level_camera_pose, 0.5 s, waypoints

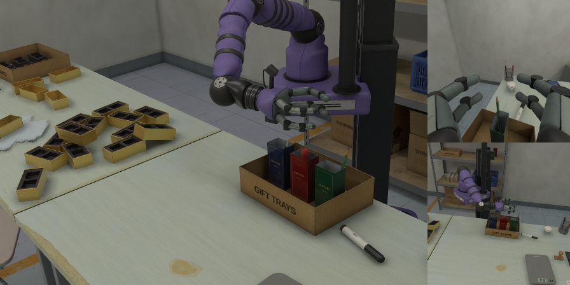R 200 507 1162, 84 6 -54, -54 0 -84, 60, tips 18 -38 139, 18 38 139, -18 38 139, -18 -38 139. Camera 763, -3 44 90, 100 8 0
R550627541584506446446500416060t500500500i500500500m500500500r500500500

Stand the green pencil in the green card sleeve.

R545626544584506446446500416060m500499500
